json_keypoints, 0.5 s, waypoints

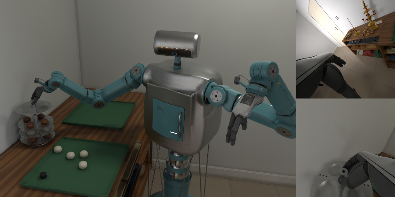R 512 -647 245, 52 -26 -81, -42 -91 2, 18, tips 16 31 124, 21 63 125, 4 63 125. L 358 440 402, 0 0 -100, -100 0 0, 96, tips 15 12 123, 21 -106 124, 4 -106 125. Base. Camera 1150 709 841, -71 -59 -38, -65 76 2
{"right": {"points": [449.1, -615.8, 342.2, 519.8, -630.0, 244.4, 504.1, -664.1, 245.2], "thumb": [15.7, 30.7, 123.7], "index": [20.8, 63.4, 124.9], "middle": [4.0, 63.2, 125.3]}, "left": {"points": [358.3, 440.0, 521.6, 300.3, 440.0, 401.6, 416.3, 439.9, 401.6], "thumb": [15.1, 12.0, 123.1], "index": [21.2, -105.6, 124.2], "middle": [4.1, -106.2, 125.3]}, "base": [0.0, 0.0, 0.000]}

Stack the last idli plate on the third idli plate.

{"right": {"points": [448.7, -615.6, 322.6, 516.3, -636.4, 225.0, 506.8, -657.1, 225.5], "thumb": [17.5, 50.5, 116.9], "index": [20.2, 51.5, 121.0], "middle": [4.5, 55.8, 122.6]}, "left": {"points": [358.1, 440.3, 521.7, 300.2, 440.2, 401.6, 416.2, 440.1, 401.7]}, "base": [-0.2, -0.1, 0.000]}
